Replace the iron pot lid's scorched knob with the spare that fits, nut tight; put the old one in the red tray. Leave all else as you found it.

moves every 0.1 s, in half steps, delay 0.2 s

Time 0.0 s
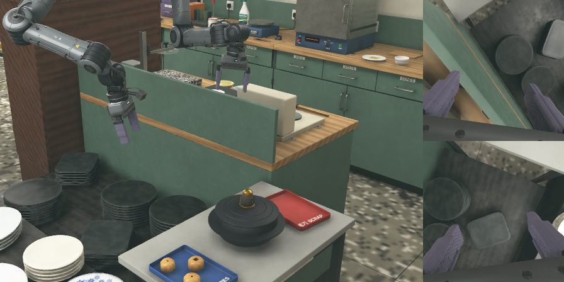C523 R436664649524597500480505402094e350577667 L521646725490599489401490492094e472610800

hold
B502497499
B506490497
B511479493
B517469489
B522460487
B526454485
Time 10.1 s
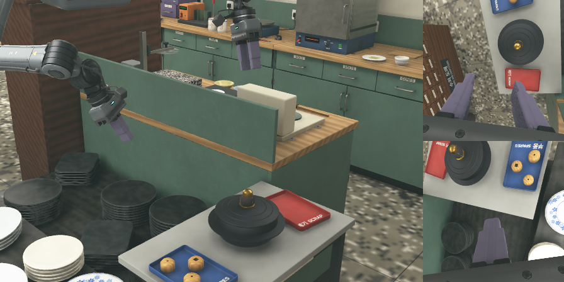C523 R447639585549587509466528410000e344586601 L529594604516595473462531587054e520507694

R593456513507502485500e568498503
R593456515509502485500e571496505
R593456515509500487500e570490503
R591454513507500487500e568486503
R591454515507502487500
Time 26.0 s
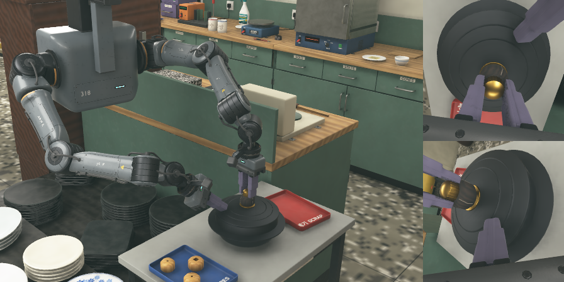C523 R513701597574563522478554419000e392665606 L531692602500600501427500568028e501603670

L500502504500392498500
L500502504500392498500e498506500
L498502504500392498500e502496504
L498502504500392498500e500500502
L498502504500392500500e498500500
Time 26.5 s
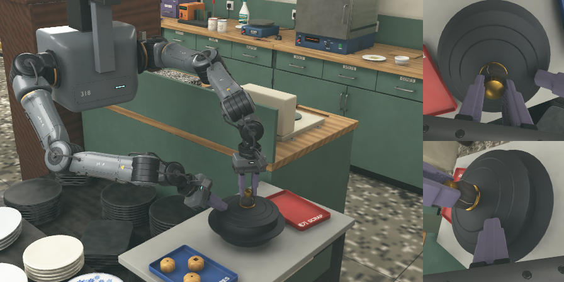C523 R513701597574563522478554419000e392665606 L531692602500600500404500473028e501608669

Re502506502 L498502504500392500500e498496500
L498502504500392500500e500500502
Re502506502 L498502504500392500500e498500500
L498502502500392500500e500498500
L498502502500394500500e500500500
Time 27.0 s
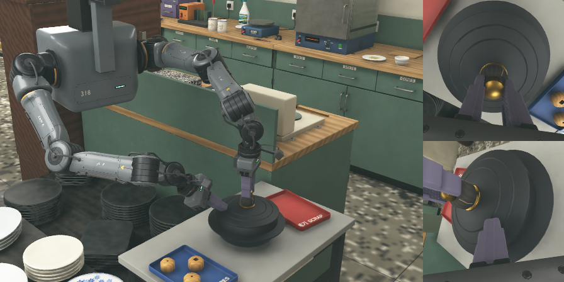C523 R513701597574563523478554419000e392664606 L531692602500600500474500403028e501608669

L498502502500394498500e500500500
L498502502500392498500e502500500
L498502502500392500500e502496500
L498502502498392500500
L498502502498392498500e504502506
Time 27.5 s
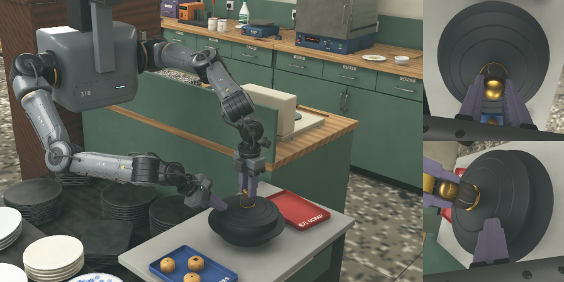C523 R513701597574563522478554419000e392665606 L531692602500600501570500428028e500608669

L498502502500392498500e502494502
L500502502500392498500e500496502
L500502502500392498500e498498502
L500500502500392498500e500494502
L500500502500392498500
